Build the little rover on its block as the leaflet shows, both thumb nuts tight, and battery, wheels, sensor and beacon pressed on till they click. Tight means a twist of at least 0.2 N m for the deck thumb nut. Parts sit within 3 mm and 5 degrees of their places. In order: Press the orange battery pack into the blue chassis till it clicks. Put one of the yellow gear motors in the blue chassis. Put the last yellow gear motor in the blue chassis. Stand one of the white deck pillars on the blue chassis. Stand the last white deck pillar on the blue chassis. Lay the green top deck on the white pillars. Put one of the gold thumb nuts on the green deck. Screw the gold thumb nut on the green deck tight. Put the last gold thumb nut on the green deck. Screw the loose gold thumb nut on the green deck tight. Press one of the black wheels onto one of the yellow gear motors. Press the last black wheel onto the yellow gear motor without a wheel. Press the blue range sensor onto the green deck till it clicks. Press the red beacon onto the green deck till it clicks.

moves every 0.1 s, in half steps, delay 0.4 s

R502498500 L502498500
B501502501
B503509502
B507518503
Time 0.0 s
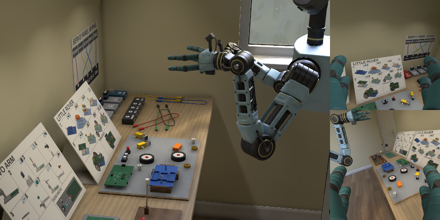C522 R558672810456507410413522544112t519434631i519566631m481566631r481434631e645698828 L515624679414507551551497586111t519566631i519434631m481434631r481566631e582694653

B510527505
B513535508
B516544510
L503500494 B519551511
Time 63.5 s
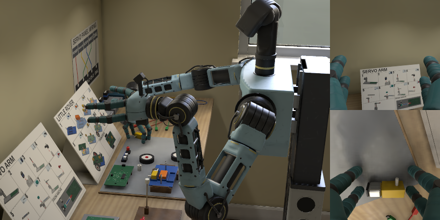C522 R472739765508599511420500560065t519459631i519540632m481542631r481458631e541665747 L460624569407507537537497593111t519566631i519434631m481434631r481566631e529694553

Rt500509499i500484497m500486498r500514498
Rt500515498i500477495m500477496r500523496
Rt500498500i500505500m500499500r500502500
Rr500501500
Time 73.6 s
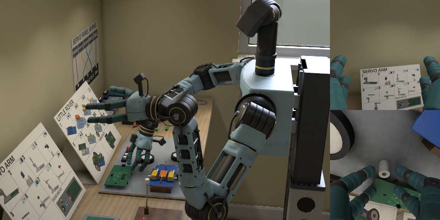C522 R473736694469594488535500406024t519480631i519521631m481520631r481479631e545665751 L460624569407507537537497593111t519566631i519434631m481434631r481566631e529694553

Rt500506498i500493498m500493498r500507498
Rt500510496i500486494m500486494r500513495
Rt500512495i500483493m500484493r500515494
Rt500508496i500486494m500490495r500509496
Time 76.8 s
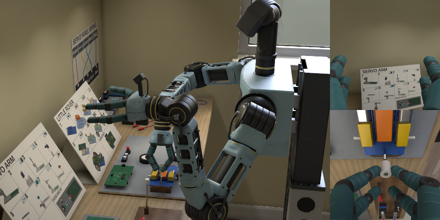C522 R497717655495595468599500484013t519487632i519516631m481513631r481486630e534660741 L460624569407507537537497593111t519566631i519434631m481434631r481566631e529694553

R501538502
R501542502
R503542500
R503540500
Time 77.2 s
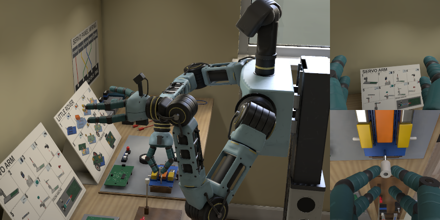C522 R497720655495594468599500484013t519487632i519516631m481514631r481486630e534662741 L460624569407507537537497593111t519566631i519434631m481434631r481566631e529694553

R502528503
R501516502
Rm500499500
hold
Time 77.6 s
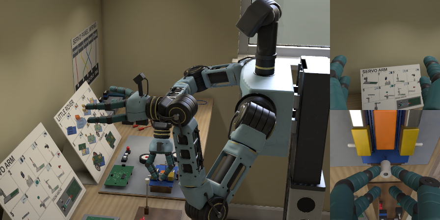C522 R496726655495595468599499484013t519487632i519516631m481514631r481486630e534664740 L460624569407507537537497593111t519566631i519434631m481434631r481566631e529694553

hold
Ri500499500
Rt500501500
Rt500499500i500501500m500502500r500499500
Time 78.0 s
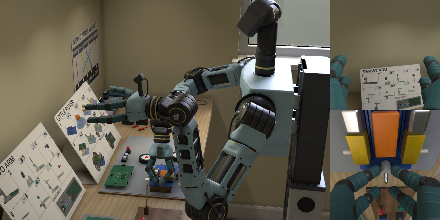C522 R496730655495595468599500484012t519487631i519516631m481513631r481486630e535666740 L460624569407507537537497593111t519566631i519434631m481434631r481566631e529694553

Rt500496500i500503500m500504500r500496500
Rt500494500i500505500m500506500r500494500
Rt500493500i500506500m500507500
Ri500503500r500497501
hold
R503494500
R503474500r500499500
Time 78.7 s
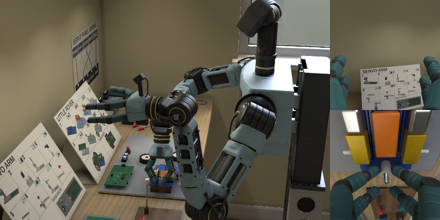C522 R496730655495595468599500484018t519483632i519518631m481516631r481483630e534666740 L460624569407507537537497593111t519566631i519434631m481434631r481566631e529694553

R504450502e496474508
R505430507e496464512
R507422517503500500500t500499499i500501500m500502500r500498500
R517440549509496499500
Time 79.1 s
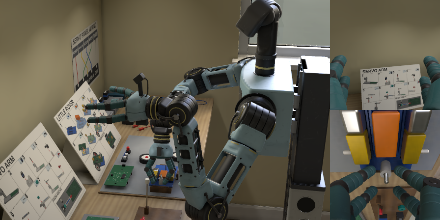C522 R496730655495595468599500484026t519479632i519521631m481521631r481480631e534666740 L460624569407507537537497593111t519566631i519434631m481434631r481566631e529694553

R530462584515494497500t500499500m500501500
R541490618519490496500
R549506636522490497500
R551516645524490496500
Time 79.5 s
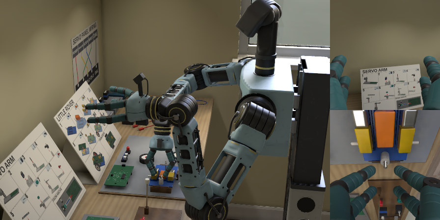C522 R497719656494595468599500483027t519478631i519522631m481522631r481478631e535659743 L460624569407507537537497593111t519566631i519434631m481434631r481566631e529694553

R552520647527490496500
R552520647527488496500e586474557
R553520649527488496500
R555520647527488496500
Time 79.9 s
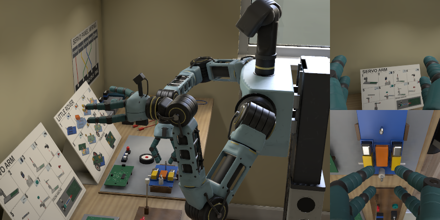C522 R503717675496597478599501488028t519477631i519522631m481523631r481477631e545656754 L460624569407507537537497593111t519566631i519434631m481434631r481566631e529694553

R555522647527490496500
R555522647528490498500
R555522647528490498500
R555520647528490498500
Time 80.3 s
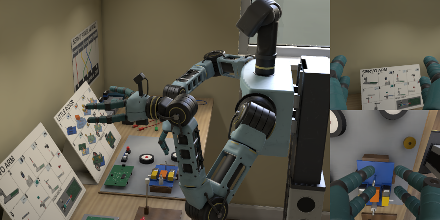C522 R511720699499600491600501494028t519477631i519522631m481523631r481477631e561652763 L460624569407507537537497593111t519566631i519434631m481434631r481566631e529694553

R555520647526490499500
R555522647527488500500
R553522646527488500500
R549520632524490500500
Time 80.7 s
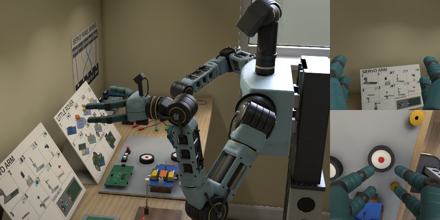C522 R518723720499600504600501499028t519477631i519522631m481523631r481477631e574650767 L460624569407507537537497593111t519566631i519434631m481434631r481566631e529694553

R542516612522492499500
R532510580517494500500
R522506553
R512502528
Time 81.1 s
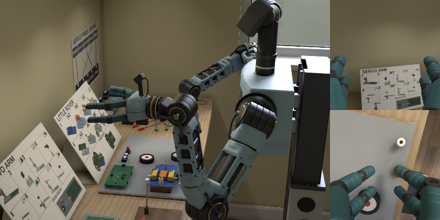C522 R527727746498598519600500506028t519477631i519522631m481523631r481477631e593647768 L460624569407507537537497593111t519566631i519434631m481434631r481566631e529694553

hold
R502500503
hold
hold
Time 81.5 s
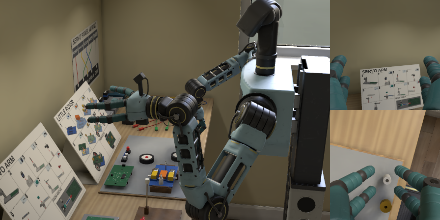C522 R531729759498596527600500509028t519477631i519522631m481523631r481477631e599645768 L460624569407507537537497593111t519566631i519434631m481434631r481566631e529694553

hold
hold
hold
R500498497
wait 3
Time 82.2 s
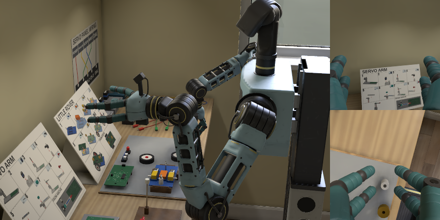C522 R532729761498596528600500509028t519477631i519522631m481523631r481477631e599645768 L460624569407507537537497593111t519566631i519434631m481434631r481566631e529694553

R502516499
R503532500501498502500
R501542502
R501542502
R501528502
hold
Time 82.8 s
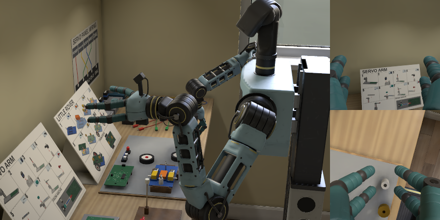C522 R531729760497596528600500509028t519477631i519522631m481523631r481477631e599645768 L460624569407507537537497593111t519566631i519434631m481434631r481566631e529694553

hold
R503500498t500506500i500495500m500495500r500505500
hold
Rt500506500i500495500r500505500
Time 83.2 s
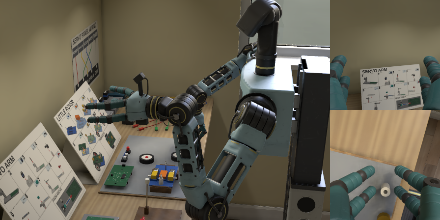C522 R531736761497596528599500510028t519477631i519522631m481523631r481477631e596646768 L460624569407507537537497593111t519566631i519434631m481434631r481566631e529694553

Rt500505500i500495500m500495500r500505500
Ri500496500m500495500r500505500
Rt500507498i500490497m500491497r500509497
Rt500501500i500498500m500498500r500502500
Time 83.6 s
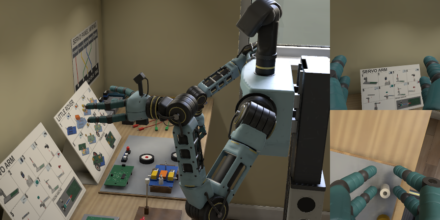C522 R532737761497596528599500510021t519482631i519519631m481520631r481480631e596646768 L460624569407507537537497593111t519566631i519434631m481434631r481566631e529694553

Rt500499500
hold
hold
R502476499m500498500r500502500
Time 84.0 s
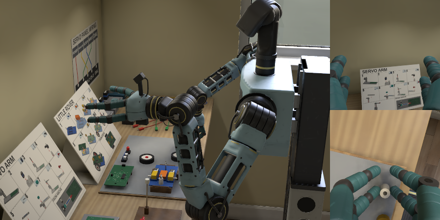C522 R532737761497596528599500510010t519487631i519514631m481515631r481485631e596646768 L460624569407507537537497593111t519566631i519434631m481434631r481566631e529694553

R499452496
R490438475502494499500
R478440452502486499500m500498500
R463454416502474499500r500502499
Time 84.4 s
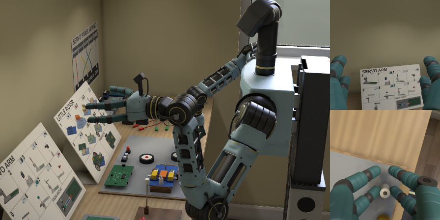C522 R532737761497596528599500510011t519486631i519513631m481515631r481485631e597646768 L460624569407507537537497593111t519566631i519434631m481434631r481566631e529694553

R449468389500466500500m500497499
R441478370500460500500r500503499e399524505
R438482363499458498500
R437482361500456500500
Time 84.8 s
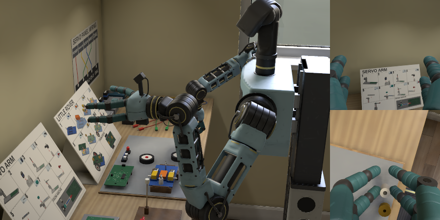C522 R529728756496596528599500514011t519486631i519513631m481515632r481485632e596646768 L460624569407507537537497593111t519566631i519434631m481434631r481566631e529694553

R438482360500456500500
R438482360500458500500
R440482359500458500500m500497499r500503499
R440482359497458500500
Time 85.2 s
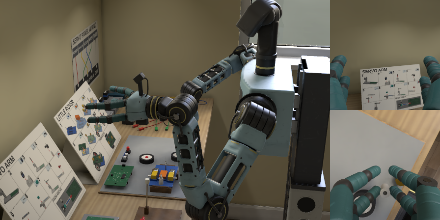C522 R521724739491596527595500533011t519486631i519513631m481514631r481486631e584649769 L460624569407507537537497593111t519566631i519434631m481434631r481566631e529694553

R441484360497458500500
R445484373498460501500e391506428
R452486387498464501500
R465488415498474501500
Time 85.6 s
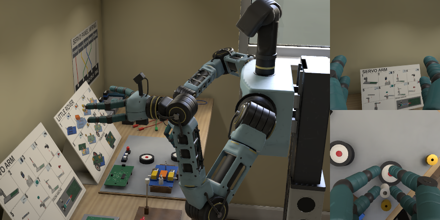C522 R509721713484596525582499557011t519486631i519513631m481514631r481486631e556653761 L460624569407507537537497593111t519566631i519434631m481434631r481566631e529694553

R477492443498482501500r500504499
R489496471m500497498
hold
Rm500496498
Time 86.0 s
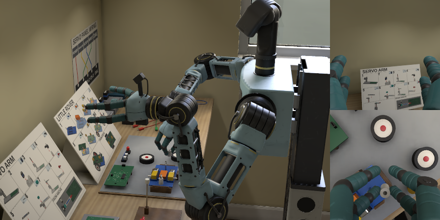C522 R500719692480596521568499573011t519486631i519513631m481514631r481486631e540654750 L460624569407507537537497593111t519566631i519434631m481434631r481566631e529694553

Rr500504498
Rm500496499
hold
hold
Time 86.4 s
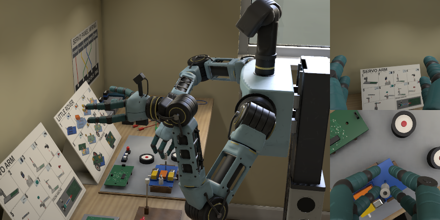C522 R498718687479596519564499577011t519486631i519513631m481514631r481486631e537655747 L460624569407507537537497593111t519566631i519434631m481434631r481566631e529694553

Rr500503499
hold
R502498503
hold
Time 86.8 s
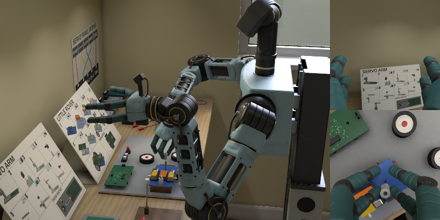C522 R498718687478596519564499577011t519486631i519513631m481514631r481486631e538655747 L460624569407507537537497593111t519566631i519434631m481434631r481566631e529694553

Rm500495499
R503500500
hold
hold
R503508500500498500500
